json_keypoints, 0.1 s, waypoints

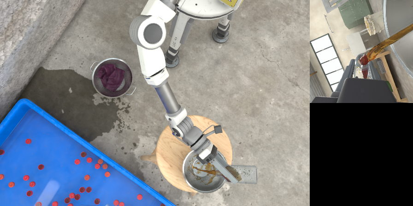R 560 479 541, 18 98 -2, -45 7 -89, 31. Camera 612 201 1438, -12 -9 -99, -57 82 -1
{"arm": {"points": [538.7, 360.9, 543.4, 572.1, 477.2, 563.7, 548.9, 480.5, 518.2]}}

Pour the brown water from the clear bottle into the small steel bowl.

{"arm": {"points": [540.7, 359.1, 543.2, 572.6, 474.5, 567.4, 548.5, 480.2, 529.0]}}
